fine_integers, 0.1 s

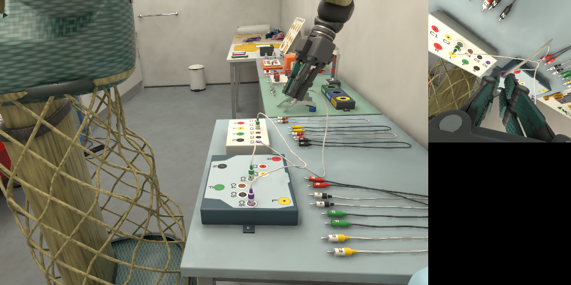R 610 -159 191, -49 -14 -86, 19 -98 5, 11. Base. Camera 290 -896 424, 10 90 -43, 99 -15 -7
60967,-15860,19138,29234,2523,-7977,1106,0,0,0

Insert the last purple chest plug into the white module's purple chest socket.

57172,-15344,19728,30014,1536,-5924,0,0,1,-1
